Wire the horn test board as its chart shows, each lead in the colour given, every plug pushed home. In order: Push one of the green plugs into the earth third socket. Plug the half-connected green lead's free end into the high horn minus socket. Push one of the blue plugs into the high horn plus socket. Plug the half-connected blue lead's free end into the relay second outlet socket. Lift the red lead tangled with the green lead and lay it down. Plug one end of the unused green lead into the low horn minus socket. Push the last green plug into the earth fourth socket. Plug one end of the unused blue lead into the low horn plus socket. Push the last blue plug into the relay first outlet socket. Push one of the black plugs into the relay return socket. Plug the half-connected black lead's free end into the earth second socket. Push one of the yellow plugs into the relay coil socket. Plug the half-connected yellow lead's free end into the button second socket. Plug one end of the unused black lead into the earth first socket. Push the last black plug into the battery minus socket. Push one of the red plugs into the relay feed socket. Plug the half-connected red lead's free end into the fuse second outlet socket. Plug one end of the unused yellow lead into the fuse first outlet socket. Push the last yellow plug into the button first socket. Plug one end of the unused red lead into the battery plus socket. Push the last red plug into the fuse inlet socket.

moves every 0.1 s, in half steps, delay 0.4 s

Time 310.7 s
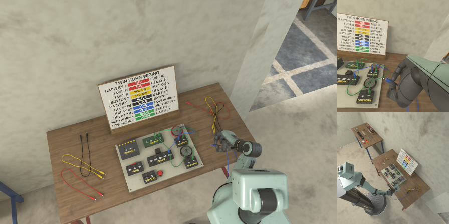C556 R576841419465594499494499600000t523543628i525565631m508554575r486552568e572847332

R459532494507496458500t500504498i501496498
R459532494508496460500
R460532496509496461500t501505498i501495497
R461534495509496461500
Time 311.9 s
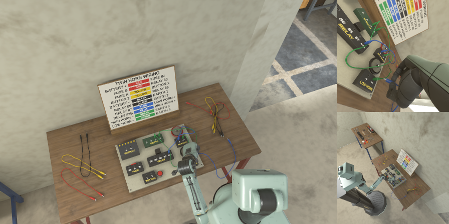C556 R551864416557580517481493598000t523543629i525565631m508554575r486552567e563850306

R500524500t500509496i501492496
R500516500t500506497i501495497
R500508500t500504498i501496498
hold
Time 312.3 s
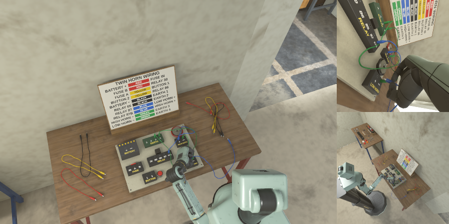C556 R548872416567572521479492597000t523543629i525565631m508554575r486552567e564850304

hold
R500500500r500500501
hold
hold
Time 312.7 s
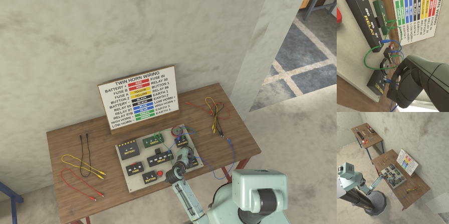C556 R548875416567572521479492597000t523543629i525565631m508554575r486552567e565850304

hold
hold
hold
hold
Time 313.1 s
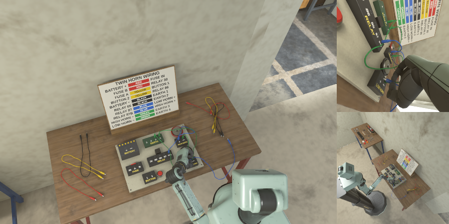C556 R548875416567572521479492597000t523543629i525565631m508554575r486552568e565850304

hold
hold
hold
hold
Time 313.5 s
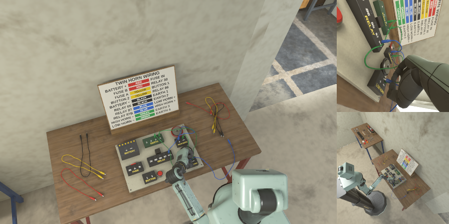C556 R548875416566572521479492597000t523543629i525565631m508554575r486552568e565850304

R503508510499500498500
R506514520497500499500
R506512520
R506510511
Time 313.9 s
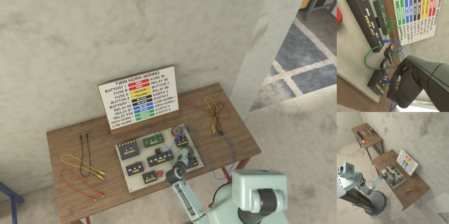C556 R548875416566572521479492597000t523543629i525565631m508554575r486552568e565850304

R505508504
R504506503
R503504501
R503504501
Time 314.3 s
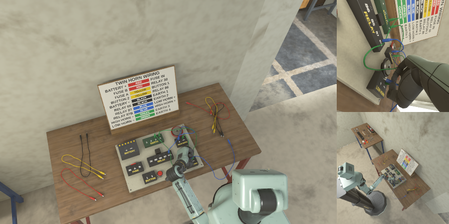C556 R549878419567572519479493598000t523543629i525565631m508554575r486552568e563850306

R501502502
hold
R495500498502500495500t501505498
R492500497502500490500
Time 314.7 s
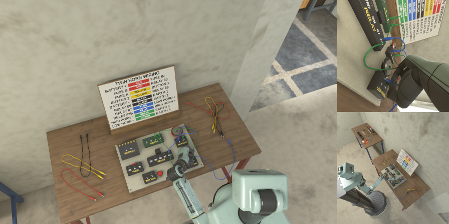C556 R550879420567572520479493597000t523543629i525565631m508554575r486552568e563850306

R489500497502500487500i501495497
R489498497502502487500t501506497i501494497
R488500495502502487500t501507497i501493496
R487500498502500487500t501508496
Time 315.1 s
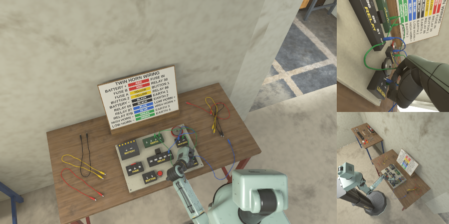C556 R549879420569570520479493597000t523543629i525565631m508554575r486552568e563850306

R487502498501500488500t502509496i502492495
R487502498502502490500t502510495i502491494
R487504498503502489500
R489506497502500487500
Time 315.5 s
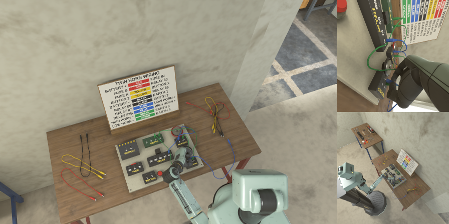C556 R548878419575563521479493597000t522543629i525565631m508554575r486552568e562850308

R492504497
hold
hold
hold
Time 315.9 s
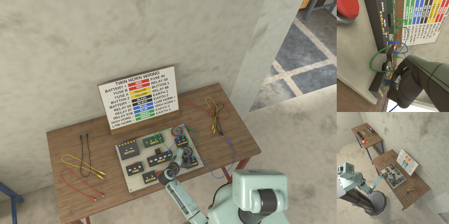C556 R545878418580556522479492597000t522543628i525566631m508554575r486552568e561850309

hold
Rt503512494i502488493m500500501
Rt504519490i504482488
R499504498t505523487i505478485
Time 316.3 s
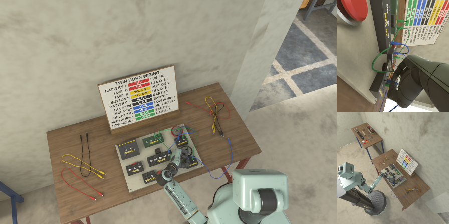C556 R545878418581554522479493597000t522543628i525566631m508554575r486552568e561850310

R498504496t505523486
R497506499501502497500t505523486i505477484
R499506503501502493500
R500506500501500493500
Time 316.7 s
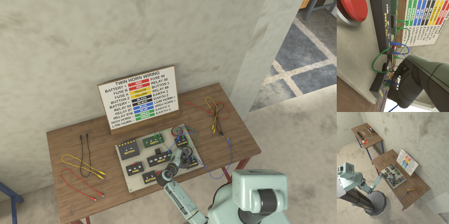C556 R545878418581554522479493597000t522543628i525566631m508554576r486552568e561850309

R503508496500500496500
R503508501
R502508504
R502508499499500503500
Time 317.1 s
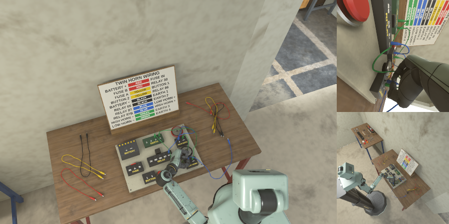C556 R545878418583551522479493598000t522544629i525566632m508554576r486552568e560850310

R502508495498498505500
R500508500497498506500
R498508505497500506500
R497508499
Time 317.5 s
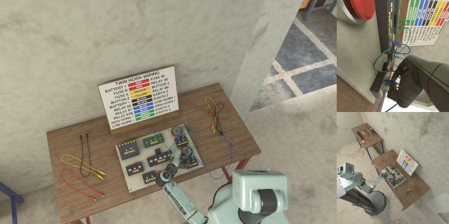C556 R545878418584550522479492598000t522544629i525566632m508554576r486552568e560850310

R499508494
R499506498
R498506501
hold
